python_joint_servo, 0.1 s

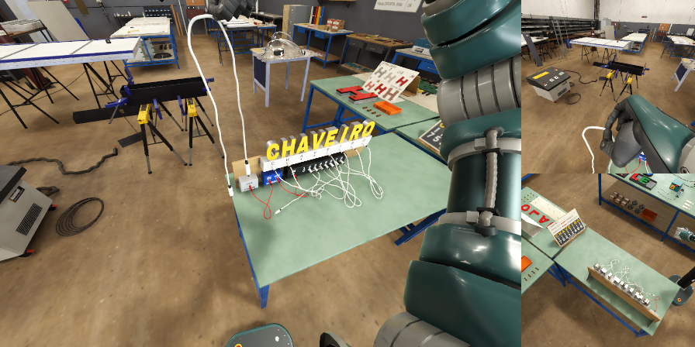R joints 117 40 -66 90 106 -80 57, 503 -22 764, -11 55 -83, 97 25 4, 0, tips 18 37 106, 19 51 108, 6 44 66, -10 42 59, -21 41 54. Torso joints 893. Base. Head -11 46. Camera 133 -22 795, 68 -14 -72, -20 -98 0
arm.servo_j([2.043, 0.701, -1.149, 1.562, 1.843, -1.392, 0.995])
arm.gripper.move(0.000)
arm.move_thumb(0.018, 0.037, 0.106)
arm.move_index(0.019, 0.051, 0.108)
arm.move_middle(0.006, 0.044, 0.066)
arm.move_ring(-0.010, 0.042, 0.059)
arm.move_little(-0.021, 0.041, 0.054)
torso.move(0.893)
base.move(0.000, 0.000, 0.000)
head.move(-0.200, 0.799)

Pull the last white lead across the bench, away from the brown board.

arm.servo_j([2.044, 0.702, -1.149, 1.564, 1.843, -1.392, 0.997])
arm.move_thumb(0.018, 0.041, 0.105)
arm.move_index(0.020, 0.047, 0.105)
base.move(0.005, -0.024, 0.053)
head.move(-0.199, 0.799)
